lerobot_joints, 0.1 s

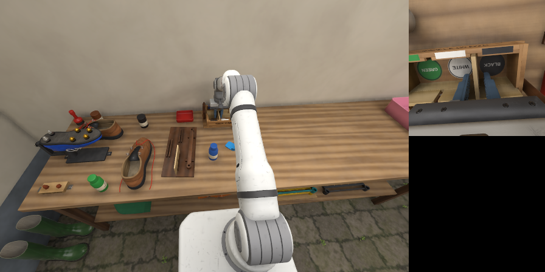R joints 1 63 62 0 55 -1, 757 -9 46, -1 0 -100, 0 100 0, 26. Torso joints 484. Base. Head -5 50. Camera 1 143 761, 64 -6 -77, -9 -100 0
{"j1.pos": 0.8, "j2.pos": 63.0, "j3.pos": 62.1, "j4.pos": 0.2, "j5.pos": 55.3, "j6.pos": -1.0, "grip.pos": 24, "t1.pos": 484.1, "forward.pos": 0.0, "left.pos": 0.0, "turn_left.pos": 0.0, "pan.pos": -4.9, "tilt.pos": 50.1}

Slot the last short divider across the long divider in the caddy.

{"j1.pos": 0.8, "j2.pos": 62.5, "j3.pos": 62.2, "j4.pos": 0.2, "j5.pos": 55.7, "j6.pos": -1.0, "grip.pos": 24, "t1.pos": 484.2, "forward.pos": 0.0, "left.pos": 0.0, "turn_left.pos": 0.0, "pan.pos": -4.9, "tilt.pos": 50.1}
